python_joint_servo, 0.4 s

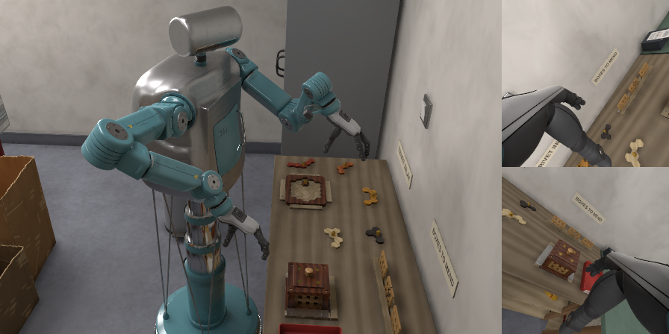R joints 9 108 -41 140 29 -38 80, 325 -372 200, 0 0 -100, 100 0 0, 96, tips 15 -12 123, 21 106 124, 4 106 125. L joints 63 -11 -38 90 7 -114 41, 514 -21 354, 0 0 -100, -100 0 0, 96, tips 15 12 123, 21 -106 124, 4 -106 125. Torso joints 443. Base. Camera 719 -1371 1136, -30 79 -53, 93 36 0
right.servo_j([0.165, 1.883, -0.710, 2.449, 0.507, -0.660, 1.403])
right.gripper.move(0.096)
right.move_thumb(0.015, -0.012, 0.123)
right.move_index(0.021, 0.106, 0.124)
right.move_middle(0.004, 0.106, 0.125)
left.servo_j([1.095, -0.186, -0.659, 1.566, 0.116, -1.994, 0.720])
left.gripper.move(0.096)
left.move_thumb(0.015, 0.012, 0.123)
left.move_index(0.021, -0.106, 0.124)
left.move_middle(0.004, -0.106, 0.125)
torso.move(0.443)
base.move(0.000, 0.000, 0.000)

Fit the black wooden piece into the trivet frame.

right.servo_j([0.247, 1.899, -0.770, 2.475, 0.507, -0.661, 1.402])
left.servo_j([1.174, -0.116, -0.747, 1.592, 0.254, -2.002, 0.833])
torso.move(0.402)
